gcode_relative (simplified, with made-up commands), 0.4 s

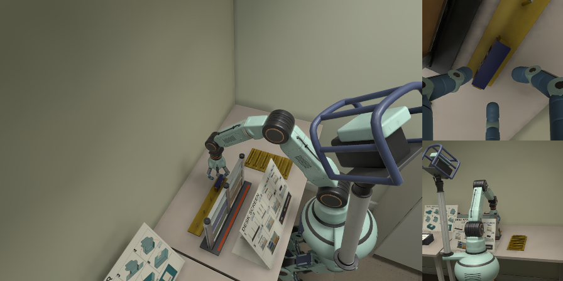R 499 -97 108, 0 0 -100, 98 -18 0, 55, tips 0 -36 146, 30 17 147, -30 18 147. Base. Camera 213 721 1266, 24 -65 -72, -96 -27 -8

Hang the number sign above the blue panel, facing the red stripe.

G91 G1 X0.3 Y-0.1 Z-7.4 A0.0 B0.1 C-0.3 S54.9
